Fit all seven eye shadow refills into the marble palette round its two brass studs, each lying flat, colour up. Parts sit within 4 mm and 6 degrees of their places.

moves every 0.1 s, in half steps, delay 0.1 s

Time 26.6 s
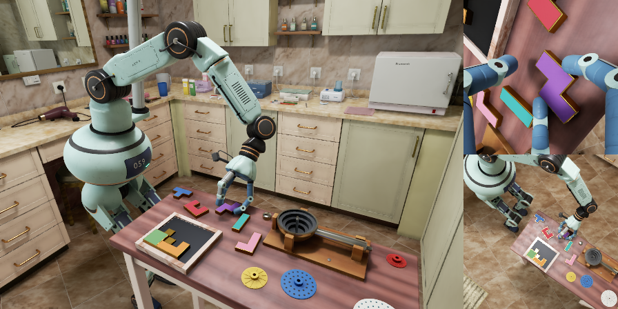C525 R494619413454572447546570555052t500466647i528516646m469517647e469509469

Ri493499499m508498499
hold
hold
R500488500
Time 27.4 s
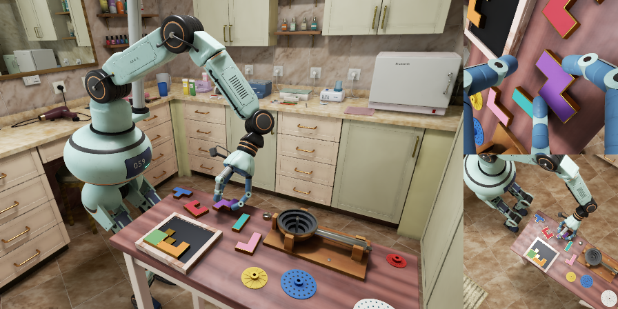C525 R492613410455572446545570556051t500466647i528516647m470516647e467505468

R435468410500490498500
R428482400498490500500
R426492397498488500500
R433506410500488498500
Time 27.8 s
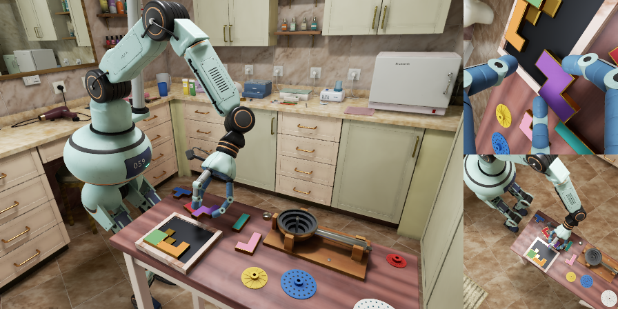C525 R479607391460572443542570558051t500466647i528516647m470516647e458496461

R444514427500490498500
R466520455
R488518481
R498510496
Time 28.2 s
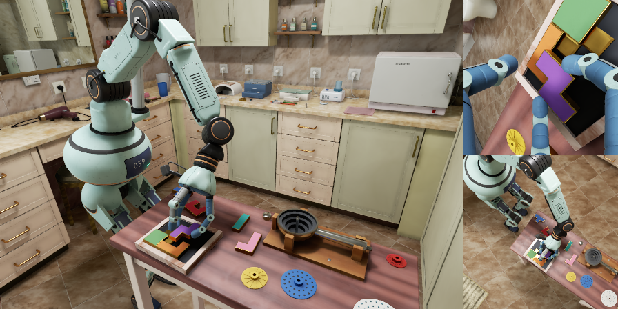C525 R469610378464573441539569561051t500466647i528516647m470516647e452496452

hold
hold
R502502500
R502506500502498502500
R502506500
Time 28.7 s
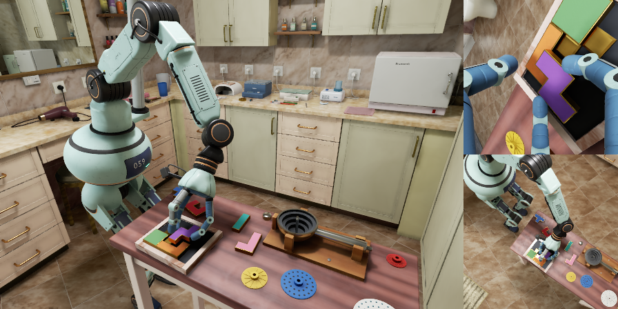C525 R469611377464572441539569561051t500466647i528516647m470516647e452497452

R502506500
R500508500
R500508500
R500506500
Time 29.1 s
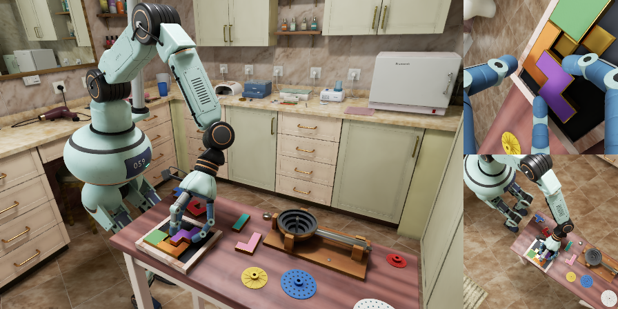C525 R469613377464572441538569562051t500466647i528516647m470516647e453499451

R500506500
R500506500
R500508500
R500508498
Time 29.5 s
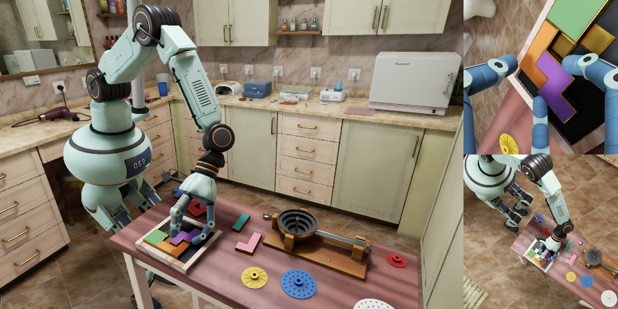C525 R469614377464572441538569562051t500466647i528516647m470516647e453500451

R498506498
hold
R500500500
hold
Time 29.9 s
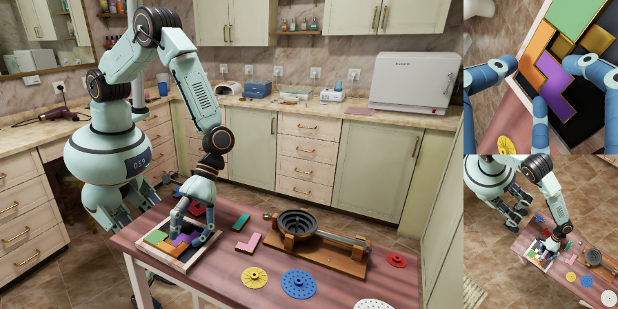C525 R469616377464572441538569562051t500466647i528516647m470516647e453500450

hold
R500500500i499500500m500500499
Ri499500500m500500499
Rt500499500i501500500m499500500
R500496500t500496500i503502500m498501500
R500490500t500494500i504503500m496503500
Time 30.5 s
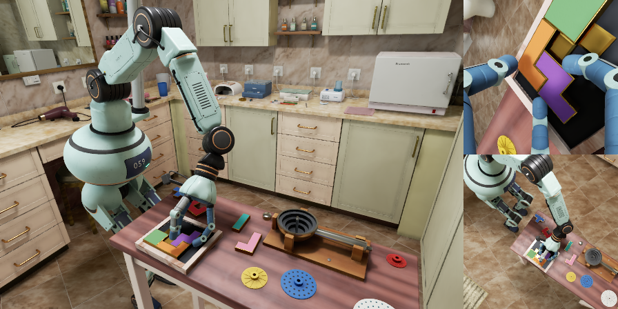C525 R469616377464572441538569562053t500466647i529516647m469517647e453501450

R502480500500498498500i505504500m496503500
R512470505506486497500m498502500
R521464510514472495500
R535472515522456496500
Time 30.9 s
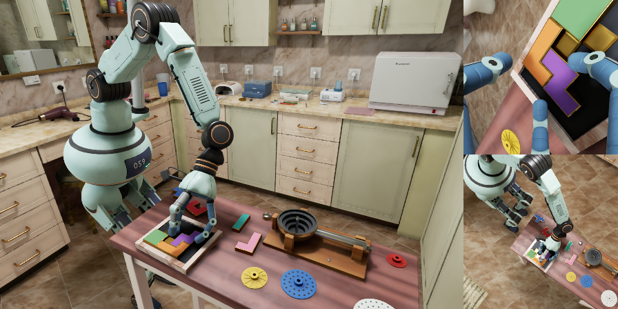C525 R470612377467574441536567565064t500460647i534520647m465519647e451496452

R546484520526444496500
R550492522525438494500
R552494522521432494500
R552498522513432493500
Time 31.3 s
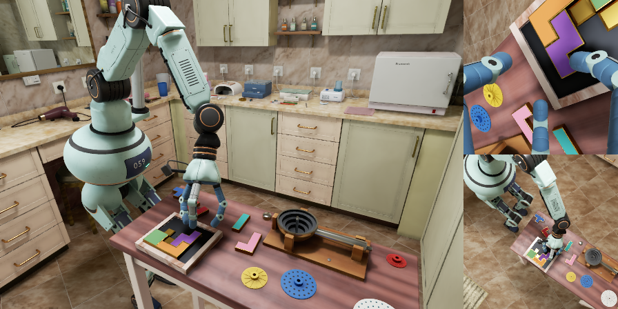C525 R480608382492585447508553584064t500460647i535520647m465520647e446488455

R554500523507432491500
R554502525501432490500
R550504526497434490500
R538506523497448492500
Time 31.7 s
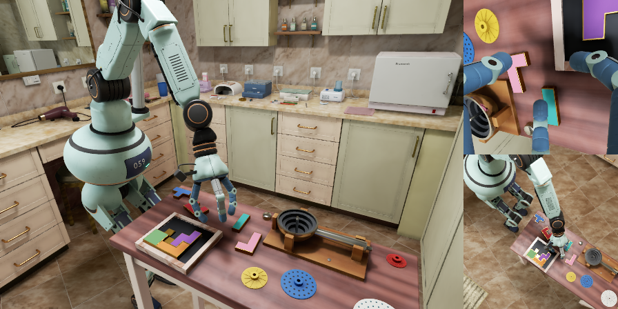C525 R493608387521587456468549581065t500460647i535520647m465520647e443484455

R525506514495464494500
R519504508493474493500
R519504510491478493500
R519504510490478495500
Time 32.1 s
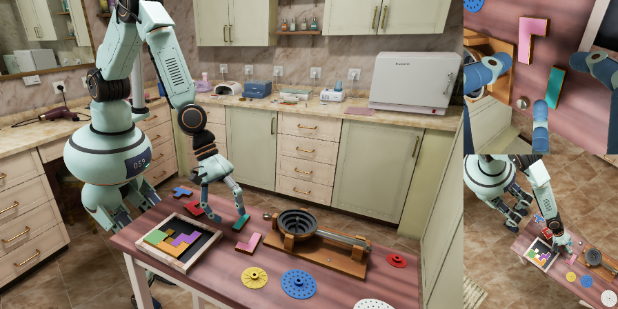C525 R500609390538584463447553566065t500460647i535520647m465520647e442485454

R525508514491470493500
R534516521485458491500
R533520519483458491500
R521520512488474495500
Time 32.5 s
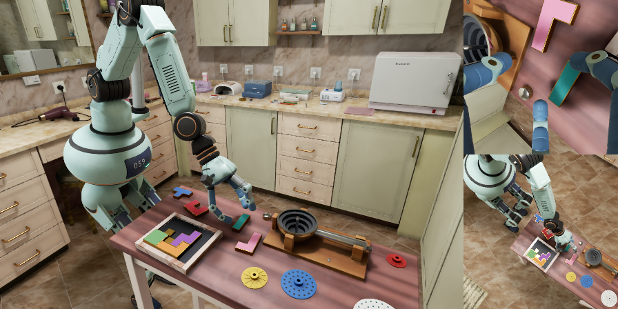C525 R506610394551579466437561547065t500460647i535520647m465520647e444487452

R510514505496488498500
R504508502
hold
hold
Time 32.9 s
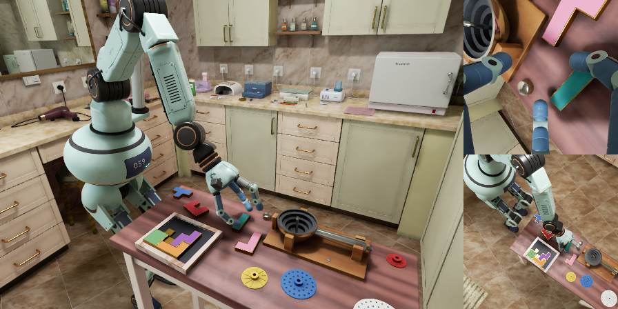C525 R509613396557576469433565536065t500460647i535520647m465520647e445491450

hold
R500502500t500489500i510505500m490506500
R500504500t500487500i511506500m488507500
R500508500
R500512500
R500516500
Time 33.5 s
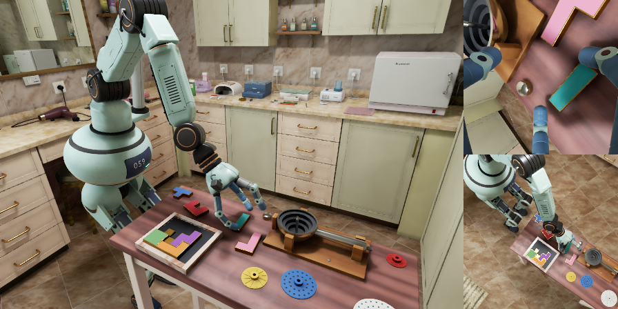C525 R509614396557576469433565536087t500448647i544525647m455526647e445491450

R500518500
R500514500
R500508500
R500504500
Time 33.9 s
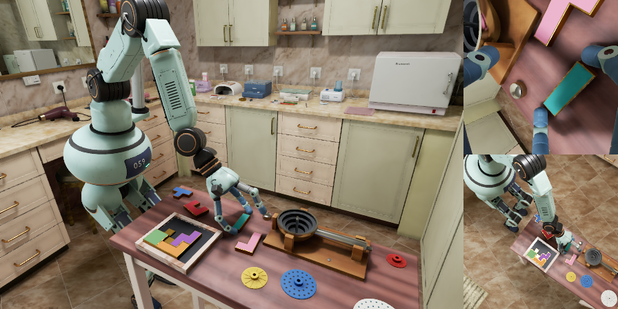C525 R509617396557576469433565536090t500447647i546526647m454526647e446494449

hold
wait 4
Rt500506500i493496500m506497500
hold
hold
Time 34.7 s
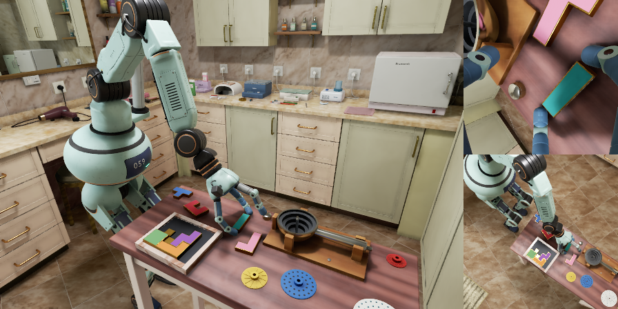C525 R509618396557576469433565536088t500448647i544526647m455526647e447494448

hold
Ri496498499m505498499
Ri494498498m506497499
Ri493498497m508497498
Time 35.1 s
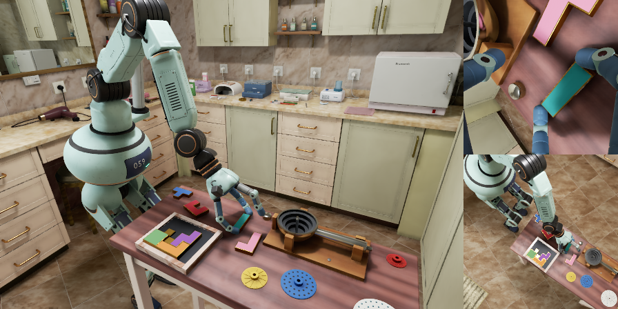C525 R509618396557576469433565536079t500453647i541523647m458524647e447494448

Ri492499497m508498498
Ri491499499m509499499
Ri490500500m510500500
hold
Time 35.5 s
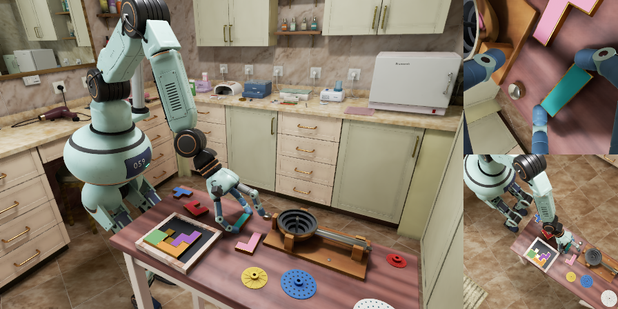C525 R509618396557576469433565536077t500453647i540522645m459523646e447494448

hold
R500490500
R496478498
R485464487
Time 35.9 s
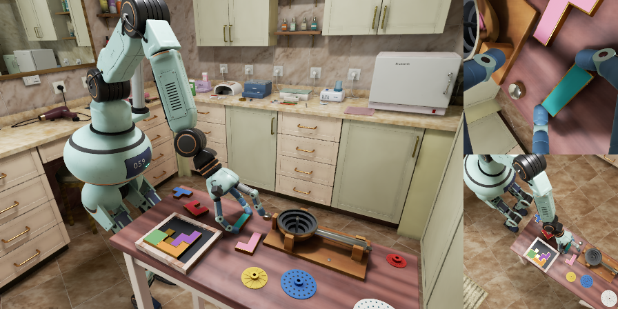C525 R509617396557576469433565536078t500453647i540523646m459524647e446494449

R470454471502502502500
R446458447504502504500
R426470426503504506500
R413484414503506506500
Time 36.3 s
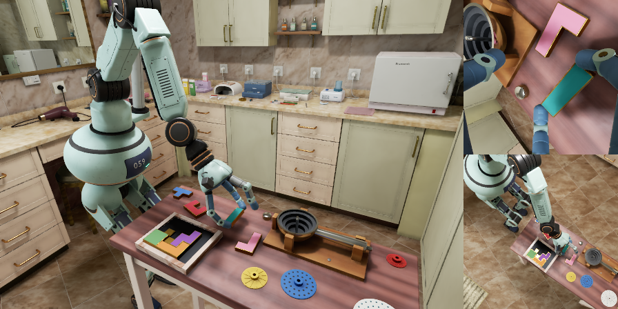C525 R503609389556577469433564537078t500453647i540523646m459524647e440488448

R411496412503506506500
R422508423503504506500
R439514439501502506500
R461518463502502504500
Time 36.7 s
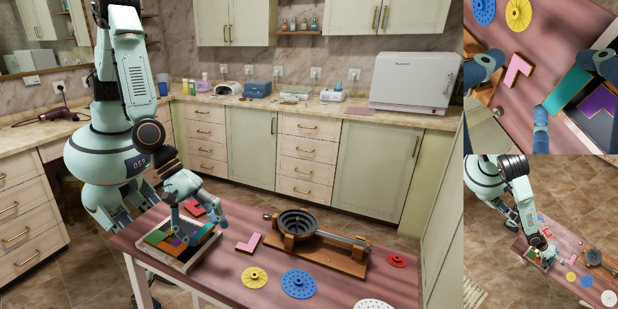C525 R484608371551580469431560542078t500453647i540523646m459524647e431488440

R483518485
R496512496
hold
hold
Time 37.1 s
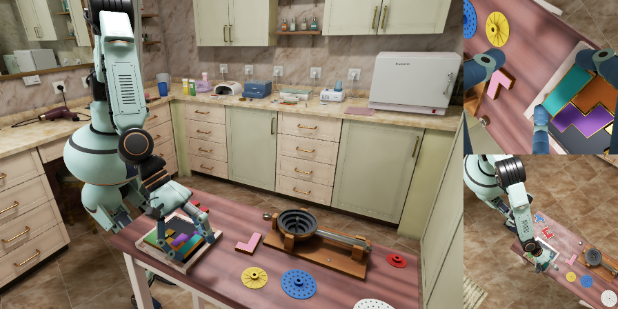C525 R479611366550581470431558543078t500453647i540523646m459524647e429491436

hold
hold
R500500500500500498500
hold
R500504500
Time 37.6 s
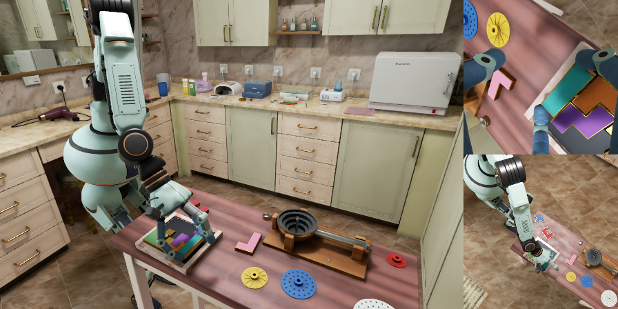C525 R479611366550581469431559543078t500453647i540523646m459524647e429492436

R502506500
R502508500
R500508500
R498508502
